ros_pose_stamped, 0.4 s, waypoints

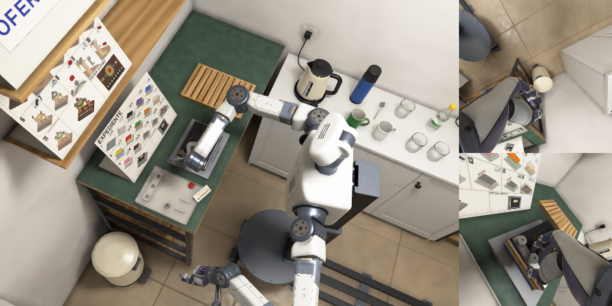R 553 -137 87, -2 -5 -100, 22 -97 4, 33, tips 14 24 124, 24 71 125, 7 72 126, -10 41 61, -21 40 55. L 463 403 160, 95 -3 -31, 31 1 95, 10, tips 15 -34 124, 24 -59 125, 7 -60 125, -10 -40 66, -21 -39 59. Camera 398 645 1703, -1 -46 -89, -98 -17 10
right_pose: {position: {x: 0.5533, y: -0.1370, z: 0.0871}, orientation: {x: 0.993, y: 0.112, z: -0.012, w: 0.023}}
right_gripper: {position: 0.0327}
right_thumb: {thumb_x: 0.0136, thumb_y: 0.0237, thumb_z: 0.1237}
right_index: {index_x: 0.0240, index_y: 0.0710, index_z: 0.1254}
right_middle: {middle_x: 0.0067, middle_y: 0.0717, middle_z: 0.1257}
right_ring: {ring_x: -0.0099, ring_y: 0.0406, ring_z: 0.0608}
right_little: {little_x: -0.0214, little_y: 0.0396, little_z: 0.0551}
left_pose: {position: {x: 0.4627, y: 0.4029, z: 0.1596}, orientation: {x: 0.574, y: 0.570, z: 0.406, w: 0.426}}
left_gripper: {position: 0.0099}
left_thumb: {thumb_x: 0.0152, thumb_y: -0.0344, thumb_z: 0.1244}
left_index: {index_x: 0.0235, index_y: -0.0591, index_z: 0.1251}
left_middle: {middle_x: 0.0066, middle_y: -0.0596, middle_z: 0.1251}
left_ring: {ring_x: -0.0100, ring_y: -0.0403, ring_z: 0.0656}
left_little: {little_x: -0.0212, little_y: -0.0389, little_z: 0.0593}

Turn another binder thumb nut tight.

right_pose: {position: {x: 0.5537, y: -0.1390, z: 0.0891}, orientation: {x: 0.957, y: 0.289, z: -0.007, w: 0.025}}
right_gripper: {position: 0.0326}
right_thumb: {thumb_x: 0.0143, thumb_y: 0.0234, thumb_z: 0.1242}
right_index: {index_x: 0.0240, index_y: 0.0711, index_z: 0.1255}
right_middle: {middle_x: 0.0064, middle_y: 0.0709, middle_z: 0.1259}
right_ring: {ring_x: -0.0099, ring_y: 0.0410, ring_z: 0.0641}
right_little: {little_x: -0.0212, little_y: 0.0393, little_z: 0.0583}
left_pose: {position: {x: 0.4622, y: 0.4025, z: 0.1601}, orientation: {x: 0.576, y: 0.568, z: 0.404, w: 0.427}}
left_gripper: {position: 0.0104}
left_thumb: {thumb_x: 0.0154, thumb_y: -0.0342, thumb_z: 0.1243}
left_index: {index_x: 0.0235, index_y: -0.0589, index_z: 0.1251}
left_middle: {middle_x: 0.0065, middle_y: -0.0604, middle_z: 0.1252}
left_ring: {ring_x: -0.0101, ring_y: -0.0405, ring_z: 0.0645}
left_little: {little_x: -0.0209, little_y: -0.0389, little_z: 0.0594}
